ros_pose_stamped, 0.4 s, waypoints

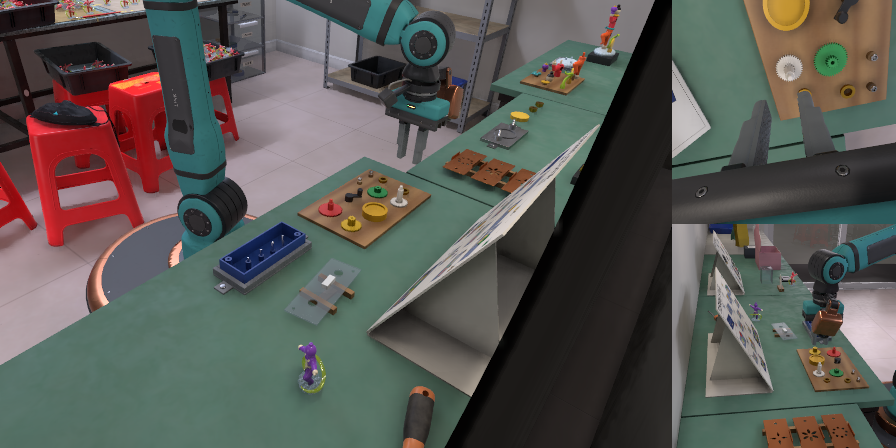R 539 -13 128, 0 -1 -100, -94 33 0, 26. Camera 668 -917 570, -24 79 -57, 94 33 6
pose: {position: {x: 0.5387, y: -0.0131, z: 0.1278}, orientation: {x: 0.579, y: -0.815, z: 0.002, w: 0.001}}
gripper: {position: 0.0257}

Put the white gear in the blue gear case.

pose: {position: {x: 0.5327, y: -0.0101, z: 0.0426}, orientation: {x: 0.583, y: -0.813, z: 0.002, w: 0.002}}
